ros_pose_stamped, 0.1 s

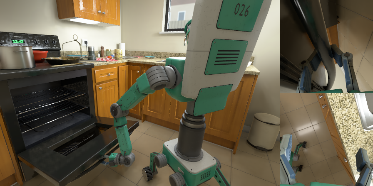R 493 -441 1035, 34 0 -94, 0 -100 0, 116. L 248 572 325, 59 77 -26, -23 -15 -96, 18. Base. Camera -589 682 1105, 85 -42 -32, -43 -90 2
right_pose: {position: {x: 0.4926, y: -0.4408, z: 1.0350}, orientation: {x: -0.985, y: 0.000, z: -0.173, w: 0.000}}
right_gripper: {position: 0.1160}
left_pose: {position: {x: 0.2482, y: 0.5716, z: 0.3251}, orientation: {x: -0.738, y: 0.291, z: -0.168, w: 0.585}}
left_gripper: {position: 0.0177}
base: {forward: 0.0000, left: 0.0000, turn_left: 0.000}

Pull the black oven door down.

right_pose: {position: {x: 0.4925, y: -0.4409, z: 1.0349}, orientation: {x: -0.985, y: 0.000, z: -0.173, w: 0.000}}
left_pose: {position: {x: 0.2437, y: 0.5695, z: 0.2895}, orientation: {x: -0.736, y: 0.289, z: -0.170, w: 0.589}}
left_gripper: {position: 0.0109}
base: {forward: 0.0002, left: 0.0000, turn_left: 0.000}
